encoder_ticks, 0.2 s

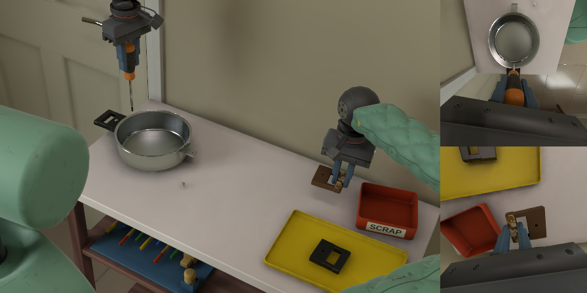R joints 103 43 -107 97 -82 80 -135, 825 -216 82, 0 1 -100, -12 99 1, 17. L joints -43 131 46 105 116 -78 121, 749 335 249, 0 1 -100, -98 19 0, 28. Torso joints 545. Base. Camera -202 -455 972, 68 38 -62, 51 -86 4
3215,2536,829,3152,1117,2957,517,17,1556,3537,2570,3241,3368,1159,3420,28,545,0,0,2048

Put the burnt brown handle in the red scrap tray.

3220,2570,818,3127,1120,2959,441,0,1556,3538,2570,3240,3368,1158,3420,0,544,0,0,2048
